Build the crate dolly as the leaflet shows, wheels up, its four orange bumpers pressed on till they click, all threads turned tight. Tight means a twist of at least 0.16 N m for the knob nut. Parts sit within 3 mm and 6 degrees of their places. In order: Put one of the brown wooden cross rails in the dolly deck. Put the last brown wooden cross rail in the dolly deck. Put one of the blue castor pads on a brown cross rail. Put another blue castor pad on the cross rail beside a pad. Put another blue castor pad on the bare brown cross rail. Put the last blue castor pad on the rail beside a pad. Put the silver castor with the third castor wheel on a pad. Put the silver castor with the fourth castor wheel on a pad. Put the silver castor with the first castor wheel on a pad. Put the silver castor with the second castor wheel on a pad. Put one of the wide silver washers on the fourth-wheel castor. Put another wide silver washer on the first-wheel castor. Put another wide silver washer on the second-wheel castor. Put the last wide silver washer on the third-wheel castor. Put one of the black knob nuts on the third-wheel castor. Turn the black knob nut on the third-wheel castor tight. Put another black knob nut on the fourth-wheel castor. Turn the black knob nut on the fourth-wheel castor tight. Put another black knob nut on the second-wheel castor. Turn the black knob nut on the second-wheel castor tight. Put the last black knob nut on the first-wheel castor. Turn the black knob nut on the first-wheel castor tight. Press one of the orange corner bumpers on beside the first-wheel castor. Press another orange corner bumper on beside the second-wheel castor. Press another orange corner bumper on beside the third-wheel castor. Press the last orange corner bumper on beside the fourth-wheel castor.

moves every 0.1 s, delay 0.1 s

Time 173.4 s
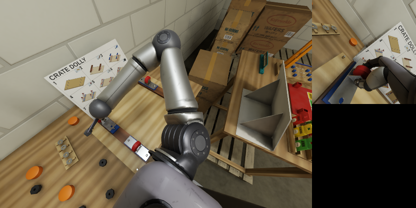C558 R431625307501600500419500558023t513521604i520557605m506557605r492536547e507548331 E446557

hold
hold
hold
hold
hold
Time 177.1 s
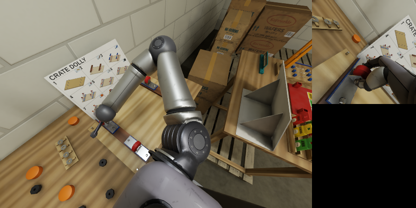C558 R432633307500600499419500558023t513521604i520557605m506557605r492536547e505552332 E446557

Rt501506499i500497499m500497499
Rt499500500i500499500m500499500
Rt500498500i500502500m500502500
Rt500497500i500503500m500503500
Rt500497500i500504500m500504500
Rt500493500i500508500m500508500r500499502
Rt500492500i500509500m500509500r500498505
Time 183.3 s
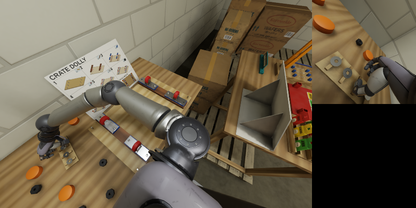C558 R381643270500600500428500430020t514517590i514562591m505537562r492534556e463578310 E446557

R501500500
hold
hold
hold
hold
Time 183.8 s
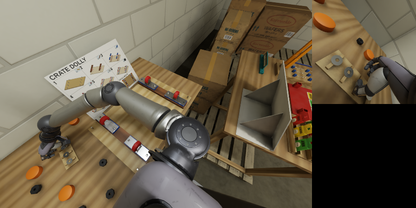C558 R381644270500600500428500430020t513517590i514562591m505537562r492534556e463579310 E446557

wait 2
R501497501500502500500
R501495502500506500500
R501496504500513500500e503489505
R500497505500519500500e502484504
R500499507500526500500
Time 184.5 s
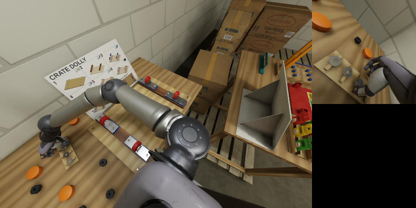C558 R381643271500600500422500438020t513517590i514562591m505537562r492534556e464576311 E446557

R500498509500531500500
R501499509500531500500
R500499508500527500500
R500499506500520500500e494477485
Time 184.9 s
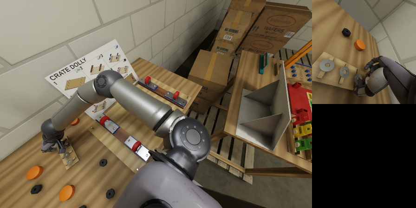C558 R381643275500600500405500468020t513517590i514562591m505537562r492534556e463566309 E446557

R500499503500514500500
hold
hold
hold
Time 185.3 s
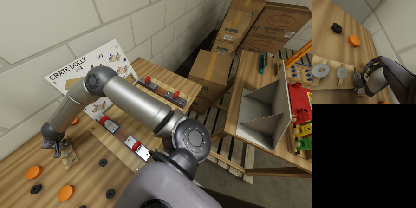C558 R381643276500600500401500483020t513517590i514562591m505537562r492534556e462559305 E446557

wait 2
R501500500
R501501501500501500500
R502506501
R502510500
R501513500
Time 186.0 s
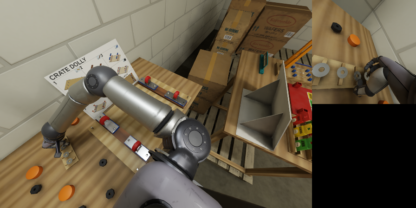C558 R381643276500600500401500484020t513517590i514562591m505537562r492534556e462559305 E446557

R500512500
hold
R501503499
R501500499
